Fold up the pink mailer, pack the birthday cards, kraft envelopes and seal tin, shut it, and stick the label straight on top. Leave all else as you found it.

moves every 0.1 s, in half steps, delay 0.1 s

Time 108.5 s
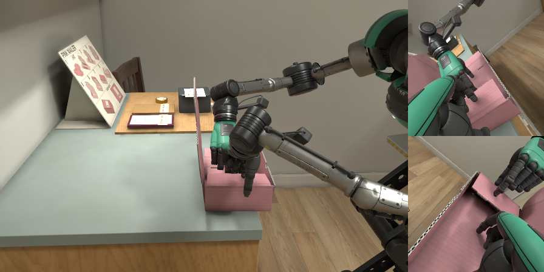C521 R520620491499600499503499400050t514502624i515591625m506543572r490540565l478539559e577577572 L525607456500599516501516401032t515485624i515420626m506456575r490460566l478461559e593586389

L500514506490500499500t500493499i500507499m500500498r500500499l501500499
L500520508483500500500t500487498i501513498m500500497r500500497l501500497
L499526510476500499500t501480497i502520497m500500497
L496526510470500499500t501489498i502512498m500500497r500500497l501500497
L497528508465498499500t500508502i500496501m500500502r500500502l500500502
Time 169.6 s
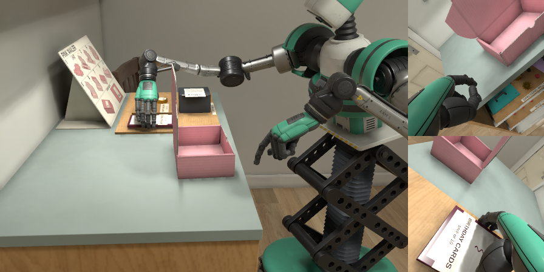C521 R456618594500600499507499400096t515483621i521611622m504611623r487611619l472608600e528586644 L549603470500600500600500496000t532422595i529390621m506460564r490462558l478462555e646595460

R500500500t500505502i500496501m500499500r500494502l500496503
R500502500t499513504i500494502r500497501
Rt499520505i500492503m500499500
Rt499524506i500491503m500496501
hold
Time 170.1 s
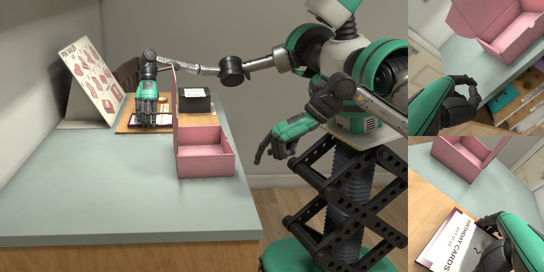C521 R456617594500600499507499400096t515484622i521609623m504608624r487607621l472602604e528586644 L549603470500600500600500496000t532422595i529390621m506460564r490462558l478462555e646595460

Rt499521505r501496501
Rm500495501r501501500
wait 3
R499500499r500498500
hold
R501500499
Rr499500500
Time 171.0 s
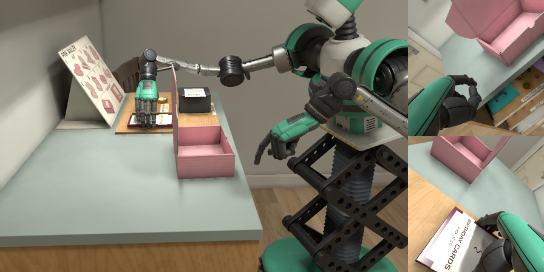C521 R456617594500600500507500400096t515485622i521609623m504608624r488609620l472602604e528586644 L549603470500600500600500496000t532422595i529390621m506460564r490462558l478462555e646595460

R500498500
R500494500
R500484500
R500460500t501519504m500494501r500499500
R500434500
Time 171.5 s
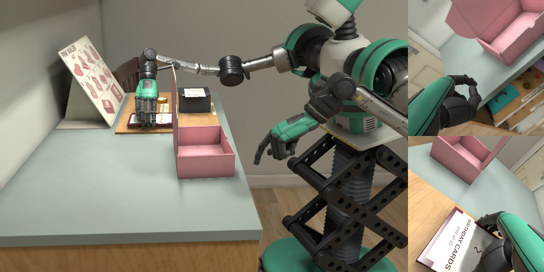C521 R456616594500600500507500400096t514486622i521609623m504609624r487609620l472602604e528586644 L549604470500600500600500496000t532422595i529390621m506460564r490462558l478462555e646595460

R504410499500502500500e489460503
R511398497500508500500
R534412497500524500500
R561436496501540499500
R579468497501550499500
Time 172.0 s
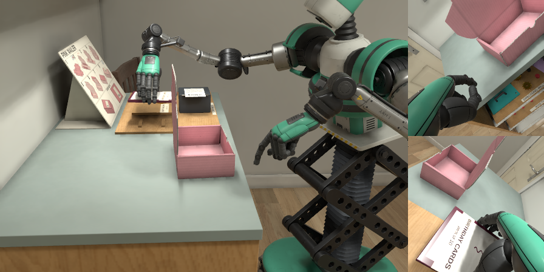C521 R461594593500600500495500400096t515486622i521610623m504609624r487609620l472602604e527580647 L549604470500600500600500496000t532422595i529390621m506460564r490462558l478462555e646595460

R585484497500554500500
R585496494500554500500
R583496490500554500500
R582496483499552499500
R578496479500554500500
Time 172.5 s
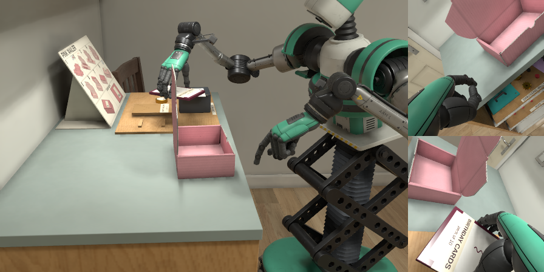C521 R480591592499600500454500411096t515486622i521610623m504609624r487609620l472602604e538589666 L549603470500600500600500496000t532422595i529390621m506460564r490462558l478462555e646595460

R569498468499554501500
R559500455497554503500
R548500438497552503500
R538500422497554506500t499518504m500493501r501500500
R530500405497554508500
